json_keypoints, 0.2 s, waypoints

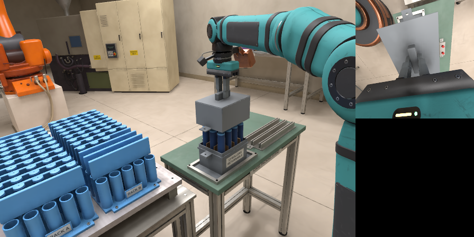R 456 -472 266, -1 1 -100, 92 -39 -1, 18. Camera 211 358 536, 43 -82 -38, -90 -44 -8
{"arm": {"points": [457.1, -472.6, 385.9, 439.2, -464.5, 266.0, 473.8, -479.2, 265.7]}}

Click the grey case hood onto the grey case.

{"arm": {"points": [457.1, -471.0, 370.4, 447.7, -467.6, 250.4, 466.1, -475.4, 250.4]}}
